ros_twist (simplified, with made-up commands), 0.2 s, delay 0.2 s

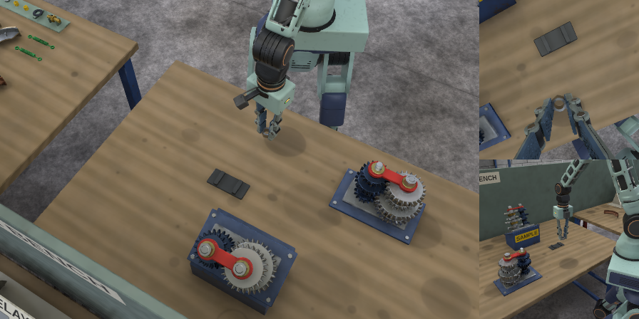R 411 -107 146, 0 0 -100, -61 -80 0, 23. Base. Camera 1111 -132 1131, -52 -3 -85, -6 100 0

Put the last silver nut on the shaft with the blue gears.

twist: {linear: {x: 0.085, y: 0.201, z: 0.073}, angular: {x: 0.03, y: -0.02, z: 0.15}}
gripper: {position: 0.013}
cmd_vel: {linear: {x: 0.000, y: 0.000}, angular: {z: 0.00}}
